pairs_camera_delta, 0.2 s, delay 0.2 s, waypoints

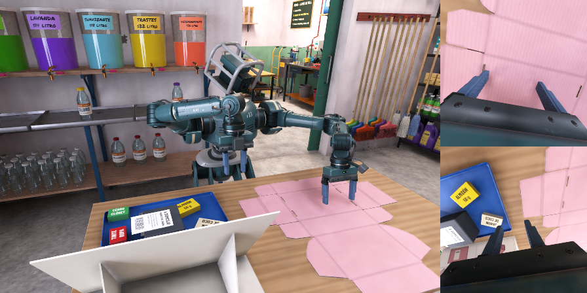R 48 74 829, 4 96 28, 95 -12 27, 45. L 430 188 930, 4 98 19, -97 9 -23, 100. Base. Camera 1429, 0 -92 -40

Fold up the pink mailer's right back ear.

R: position x=+115 y=+51 z=+5 rotation rx=-0.6 ry=-0.3 rz=-0.6 grip=-45 | L: position x=+2 y=+26 z=+8 rotation rx=+0.4 ry=-0.1 rz=-0.1 | base forward=+0 left=+0 turn_left=+0.0
